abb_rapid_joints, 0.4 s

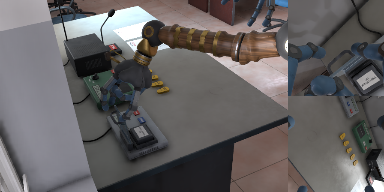R joints 25 0 10 119 49 -104 10, 571 -327 333, 49 55 -68, 84 -50 20, 195, tips 0 -110 179, 109 0 179, 0 109 179, -109 0 179. L joints 1 36 -14 55 -21 -72 150, 898 283 195, 39 40 -83, 71 -70 -1, 85, tips 0 52 179, 40 0 179, -1 -52 179, 26 0 114. Torso joints 582. Camera 436 1052 830, 35 -75 -56, -93 -37 -8
T_ROB_R: MoveAbsJ [24.7,0.2,10.1,118.8,49.3,-104.5,9.9], vmax, fine, tool0;
T_ROB_R: g_MoveTo 195.4;
T_ROB_R: Set_thumb [0.0,-109.6,178.9];
T_ROB_R: Set_index [109.4,0.0,179.0];
T_ROB_R: Set_middle [0.0,109.4,179.0];
T_ROB_R: Set_ring [-109.4,0.0,179.0];
T_ROB_L: MoveAbsJ [1.1,35.9,-13.6,55.2,-21.4,-71.7,150.1], vmax, fine, tool0;
T_ROB_L: g_MoveTo 85.2;
T_ROB_L: Set_thumb [0.0,52.3,178.8];
T_ROB_L: Set_index [40.3,0.0,179.0];
T_ROB_L: Set_middle [-0.5,-52.5,179.3];
T_ROB_L: Set_ring [26.0,0.0,113.6];
Set_torso [582.0];

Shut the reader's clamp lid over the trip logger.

T_ROB_R: MoveAbsJ [24.7,0.1,10.1,118.9,49.4,-104.6,9.9], vmax, fine, tool0;
T_ROB_L: MoveAbsJ [0.3,34.7,-13.4,53.7,-22.0,-69.4,152.0], vmax, fine, tool0;
T_ROB_L: g_MoveTo 85.7;
T_ROB_L: Set_thumb [0.0,52.3,179.3];
T_ROB_L: Set_index [40.0,0.0,178.9];
T_ROB_L: Set_middle [-0.5,-52.6,179.2];
T_ROB_L: Set_ring [25.4,0.0,113.3];
